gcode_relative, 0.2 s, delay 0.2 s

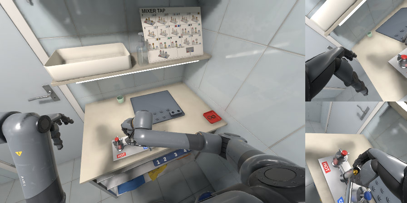R 477 11 129, -2 -1 -100, 83 56 -2, 28, tips 15 23 123, 25 66 124, 6 68 124, -14 43 57. L 468 267 272, 0 0 -100, -100 0 0, 96, tips 17 13 122, 29 -106 123, 6 -107 125, -18 -107 121. Base. Camera 130 -22 682, 71 -19 -68, -26 -96 0

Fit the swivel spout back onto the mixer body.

T1 G91 G1 X0.8 Y-0.9 Z-4.2 A0.0 B0.0 C0.0 S13.2
